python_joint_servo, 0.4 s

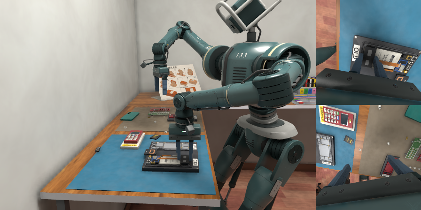R joints -25 131 28 124 -60 68 -133, 362 -263 210, 1 0 -100, 0 -100 0, 110. L joints 86 41 -102 109 -98 77 -46, 419 154 35, 0 0 -100, 90 -43 0, 31. Torso joints 378. Base. Camera 756 898 429, -30 -92 -23, -95 32 -4
right.servo_j([-0.432, 2.288, 0.487, 2.158, -1.043, 1.182, -2.327])
right.gripper.move(0.110)
left.servo_j([1.499, 0.718, -1.787, 1.899, -1.714, 1.342, -0.811])
left.gripper.move(0.031)
torso.move(0.378)
base.move(0.000, 0.000, 0.000)

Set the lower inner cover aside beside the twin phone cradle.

left.servo_j([1.522, 0.722, -1.770, 1.918, -1.690, 1.368, -0.802])
left.gripper.move(0.028)
